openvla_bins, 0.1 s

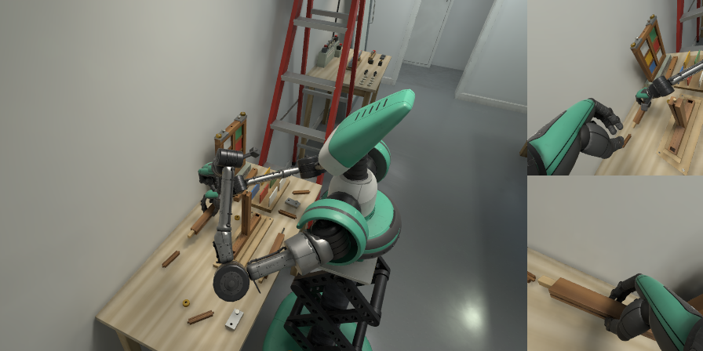R -240 160 1503, -24 83 50, -85 -43 31, 24, tips 15 26 124, 25 64 126, 7 66 125, -10 41 58, -21 40 52. L -155 44 1135, -6 78 62, 58 53 -61, 9, tips 15 -35 125, 24 -59 126, 6 -59 125, -10 -40 66, -22 -39 59. Base. Camera 1158, 5 -78 -62

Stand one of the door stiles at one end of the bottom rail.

130 116 119 139 119 126 25 128 128 128 128 128 128 128 128 128 128 128 128 128 128 128 128 128 128 128 128 128 24 128 128 128 128 128 128 128 128 128 128 128 128 128 128 128 128 128 128
